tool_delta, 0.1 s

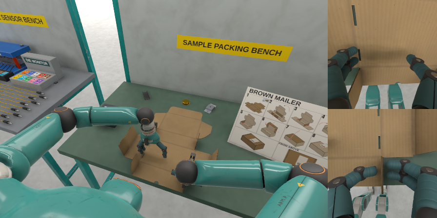R 90 712 381, 11 91 41, 95 3 -32, 15, tips 0 -18 129, 12 15 130, -12 15 130. L -60 714 511, 9 100 -3, 94 -9 -34, 98, tips 0 58 146, 12 -56 147, -12 -57 146. Base. Camera 752, -1 65 76, 100 1 0

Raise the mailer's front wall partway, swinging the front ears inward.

R500500501500507500497t500503498i500498499m500498499 L506511504504500500499t500500500i500500500m500499500
